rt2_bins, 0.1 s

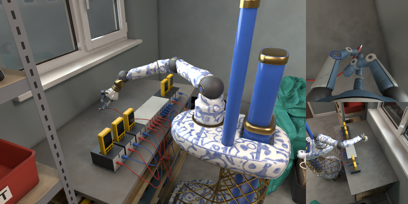R 732 8 834, 49 37 -79, 71 -69 12, 11, tips 0 -6 143, -18 -10 95, -5 13 147. Base. Camera -128 922 1501, 42 -78 -47, -89 -46 -4

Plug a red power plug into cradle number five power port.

0 122 129 138 128 130 124 232 128 128 128 128 128 128 128 128 128 128 128 128
